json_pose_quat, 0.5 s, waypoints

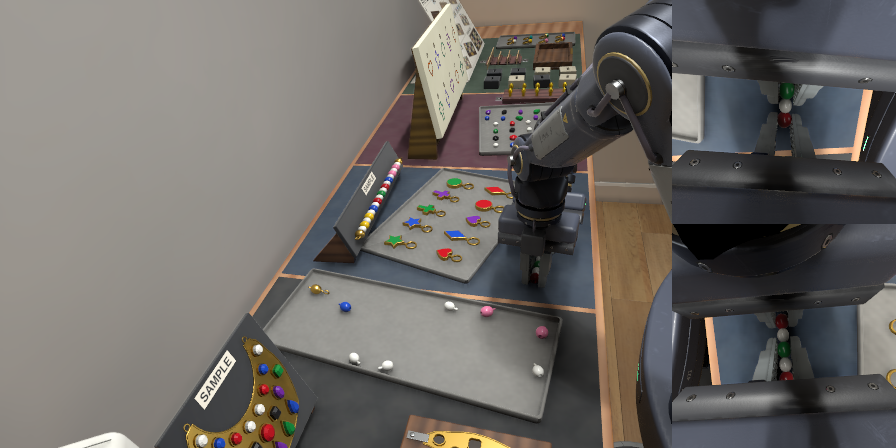R 350 -46 856, -3 57 -82, 100 4 0, 15. L 348 -7 854, 0 -2 -100, -100 -4 0, 15. Base. Camera 205 719 1440, 49 -69 -53, -85 -50 -14
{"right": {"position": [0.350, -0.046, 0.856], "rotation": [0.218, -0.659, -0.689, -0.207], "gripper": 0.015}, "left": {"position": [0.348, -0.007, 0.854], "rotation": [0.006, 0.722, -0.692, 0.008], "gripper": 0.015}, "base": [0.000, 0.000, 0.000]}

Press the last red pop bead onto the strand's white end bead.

{"right": {"rotation": [0.217, -0.659, -0.689, -0.209], "gripper": 0.000}, "left": {"position": [0.347, -0.005, 0.859], "rotation": [0.006, 0.724, -0.689, 0.006], "gripper": 0.030}}
